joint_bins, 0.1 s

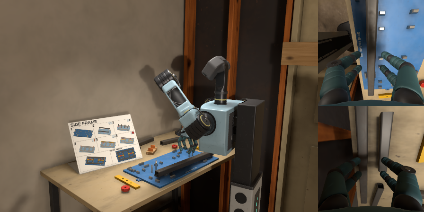R joints 113 104 -114 92 -95 89 89, 334 -589 938, 0 1 -100, 16 99 1, 44, tips 19 -30 131, 19 30 131, -19 30 132, -19 -31 131. L joints 138 -3 -116 123 -54 47 84, 249 -39 971, 0 1 -100, 96 -27 0, 44, tips 19 30 131, 19 -30 131, -19 -30 131, -19 30 131. Torso joints 707. Base. Camera -427 1378 1531, 51 -84 -19, -85 -52 1

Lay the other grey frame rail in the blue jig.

129 127 128 123 128 128 126 101 128 128 128 128 128 128 128 128 128 128 128 128 128 128 128 128 128 128 128 99 128 128 128 128 128 128 128 128 128 128 128 128 127 128 128 128
